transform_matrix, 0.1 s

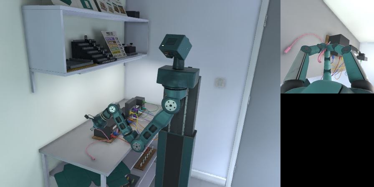R 75 -517 1041, -41 -65 -64, -90 19 38, 5, tips 0 -12 152, 6 3 149, -12 7 153. Base. Camera 1093 249 1671, -88 -38 -30, -41 91 4
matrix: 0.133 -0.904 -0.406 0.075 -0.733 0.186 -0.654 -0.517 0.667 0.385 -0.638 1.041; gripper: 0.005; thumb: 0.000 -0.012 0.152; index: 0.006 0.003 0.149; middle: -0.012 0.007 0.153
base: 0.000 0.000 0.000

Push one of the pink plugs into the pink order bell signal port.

matrix: 0.243 -0.920 -0.308 0.064 -0.711 0.047 -0.702 -0.496 0.660 0.389 -0.642 1.020; gripper: 0.000; thumb: 0.000 -0.009 0.151; index: 0.007 0.004 0.150; middle: -0.008 0.004 0.151
